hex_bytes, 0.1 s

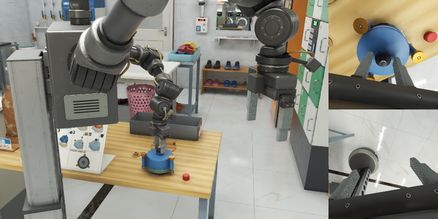R 223 259 649, 0 100 0, 26 0 -96, 110. L -16 655 1332, 0 100 0, 52 0 -85, 44. Base. Camera 765, 0 33 94, 100 -1 0

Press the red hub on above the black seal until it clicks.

800800800800800800000801809759800800847999800800800
